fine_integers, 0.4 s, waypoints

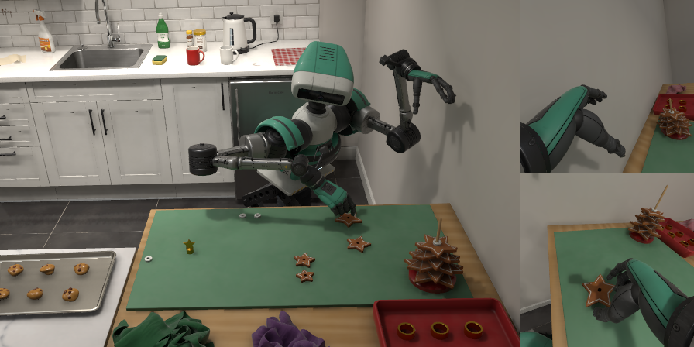R 405 -239 58, -2 42 -91, 100 5 1, 42, tips 15 7 124, 15 86 125, 7 44 74, -9 40 66, -22 39 59. L 546 4 391, 51 -38 -77, -85 -6 -53, 96, tips 15 12 123, 21 -106 124, 4 -106 125, -12 -107 122, -28 -104 102. Base. Camera 1371 -1542 1093, -63 61 -49, 70 71 -3
40452,-23933,5760,-19263,-20271,-4339,4228,1517,730,12425,1500,8563,12508,653,4353,7401,-949,3982,6600,-2160,3907,5949,54623,370,39081,-19632,20688,-10162,9600,1517,1202,12308,2109,-10571,12421,403,-10625,12528,-1247,-10689,12155,-2807,-10443,10218,0,0,0

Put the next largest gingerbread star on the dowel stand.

41826,-23690,2522,-19153,-20331,-4301,4228,1523,783,12426,1503,8585,12508,651,4352,7408,-949,3968,6617,-2148,3908,5958,54605,374,39097,-19631,20682,-10162,9600,1511,1199,12309,2107,-10567,12423,400,-10621,12529,-1251,-10688,12155,-2811,-10440,10220,1,-4,-3
